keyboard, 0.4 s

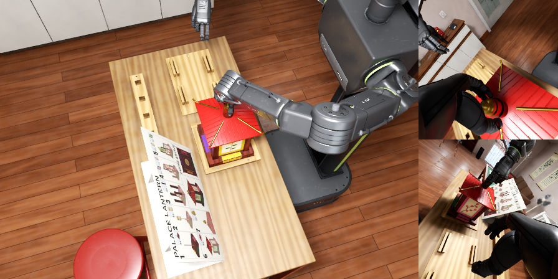R -1 1015 913, 1 100 0, -9 0 -100, 51, tips 13 8 105, 20 71 106, 5 71 105, -8 34 56, -18 33 50. L 74 1033 618, 3 97 -24, 10 -24 -97, 37, tips 13 -14 104, 20 -64 105, 6 -64 105, -8 -34 55, -18 -32 50. Base. Camera 1296, 1 90 44, 100 -1 0

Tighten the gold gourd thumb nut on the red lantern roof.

R> x1 L> q50
